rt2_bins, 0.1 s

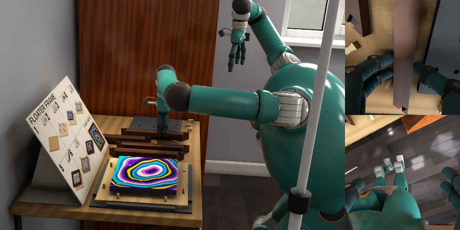R 281 -177 283, 0 0 -100, -17 -99 0, 113, tips 0 -65 145, 12 64 147, -12 65 146. L 519 19 34, 0 0 -100, 20 -98 0, 26, tips 0 23 146, 12 -20 147, -12 -20 147. Base. Camera 123 1587 736, 21 -91 -36, -97 -24 5

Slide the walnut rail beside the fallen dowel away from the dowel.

0 128 128 128 128 128 128 28 128 128 128 128 128 128 128 128 128 128 128 128 128 128 128 238 128 121 125 128 133 126 128 133 126 128 128 128
